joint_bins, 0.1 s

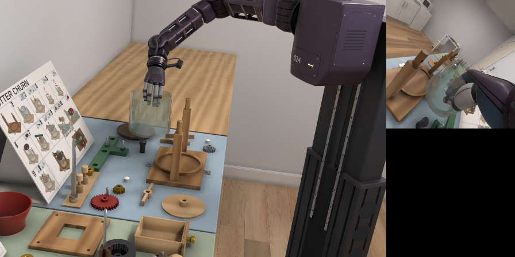R joints 86 79 -122 88 -24 45 71, 412 -333 173, 14 18 -97, 31 93 21, 0, tips 14 35 104, 17 49 103, 6 45 105, -10 45 102, -23 53 91. Torso joints 850. Base. Camera 947 1052 710, -41 -83 -38, -91 40 10

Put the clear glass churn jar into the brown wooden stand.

124 122 128 127 127 134 120 0 128 128 128 128 128 128 128 128 128 128 128 128 128 128 128 128 128 128 128
